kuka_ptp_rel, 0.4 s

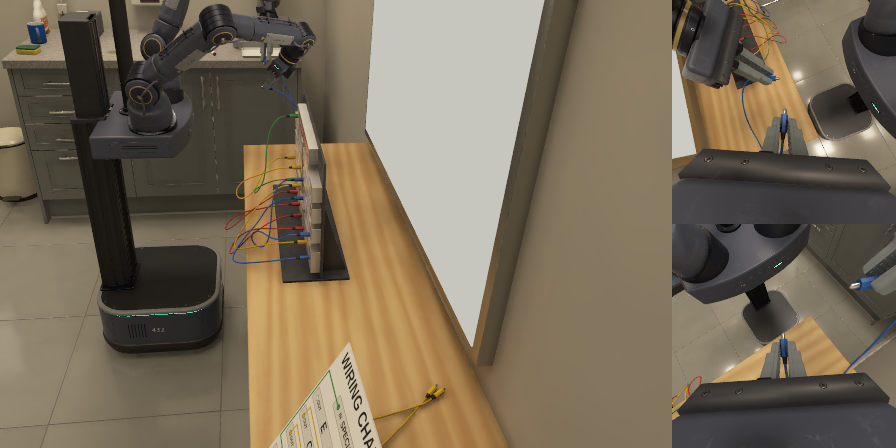R joints 8 46 33 73 -13 95 -121, 452 -90 299, -50 29 -81, 50 87 0, 10. L joints -18 25 -2 90 16 68 -109, 450 30 358, -11 -54 -83, -89 43 -16, 11. Torso joints 581. Base. Camera 383 -2108 950, 14 85 -51, 99 -14 4

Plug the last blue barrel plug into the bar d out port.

R: PTP_REL {A1 4.37, A2 -12.40, A3 -0.08, A4 10.03, A5 12.28, A6 -11.63, A7 17.33}
R: GRIP(0.0)
L: PTP_REL {A1 -8.91, A2 -8.68, A3 -1.69, A4 2.80, A5 -2.31, A6 -4.64, A7 26.37}
L: GRIP(0.0)
